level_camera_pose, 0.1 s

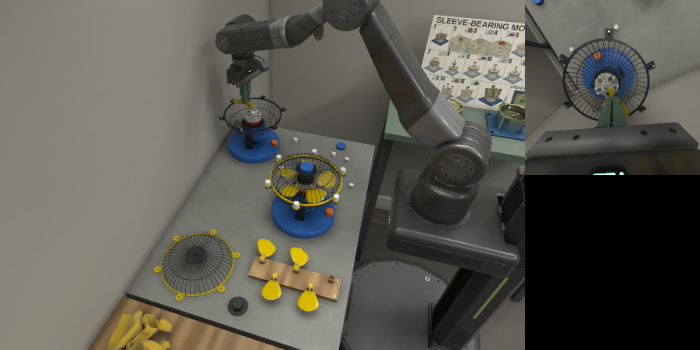R -67 661 1048, 0 100 -1, -63 0 -78, 2. Base. Camera 862, -1 69 72, 100 2 0
R483665512500600499437500422002 B500500500

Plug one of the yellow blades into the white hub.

R481668517500600500440500420000
